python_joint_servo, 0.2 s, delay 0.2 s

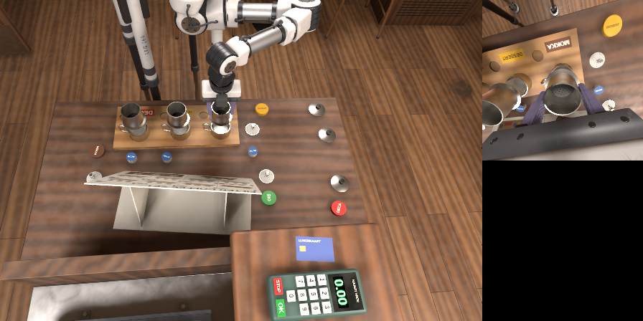R joints -60 97 73 138 -107 -96 -55, 545 -53 145, 1 0 -100, 42 91 1, 60. Torso joints 636. Base. Camera 1060 -339 973, -36 28 -89, 49 87 7
arm.servo_j([-1.049, 1.689, 1.272, 2.409, -1.863, -1.679, -0.958])
arm.gripper.move(0.060)
torso.move(0.636)
base.move(0.000, 0.000, 0.000)

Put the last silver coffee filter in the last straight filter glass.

arm.servo_j([-1.051, 1.679, 1.291, 2.416, -1.843, -1.672, -0.959])
arm.gripper.move(0.072)
